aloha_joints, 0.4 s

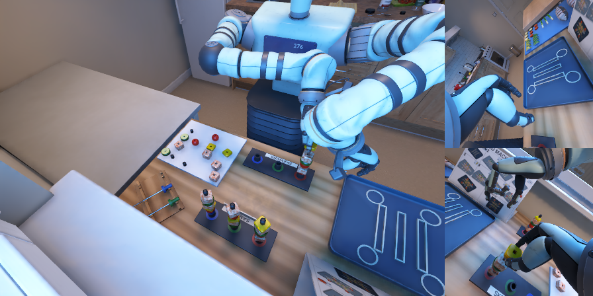R joints 105 11 -71 94 90 -107 141, 422 193 177, -1 24 -97, 100 3 0, 16, tips 13 19 105, 12 57 105, 6 38 53. L joints 123 57 -118 85 -117 135 -70, 496 296 200, -4 -3 -100, 54 -84 0, 27, tips 13 -12 105, 12 -66 106, 6 -37 62. Torso joints 228. Base. Camera 857 199 634, -52 -38 -77, -51 86 -8
[2.154, 1.000, -2.051, 1.484, -2.039, 2.365, -1.228, 0.33, 0.013, -0.012, 0.105, 0.012, -0.066, 0.106, 0.006, -0.037, 0.062, 1.838, 0.190, -1.232, 1.632, 1.563, -1.864, 2.467, 0.20, 0.013, 0.019, 0.105, 0.012, 0.057, 0.105, 0.006, 0.038, 0.053, 0.228, 0.000, 0.000, 0.000]

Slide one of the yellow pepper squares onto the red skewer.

[2.154, 1.001, -2.051, 1.485, -2.039, 2.364, -1.228, 0.33, 0.013, -0.012, 0.105, 0.012, -0.066, 0.106, 0.006, -0.037, 0.061, 1.845, 0.174, -1.236, 1.617, 1.564, -1.866, 2.481, 0.02, 0.013, 0.024, 0.104, 0.013, 0.053, 0.104, 0.006, 0.037, 0.055, 0.228, 0.000, 0.000, 0.000]
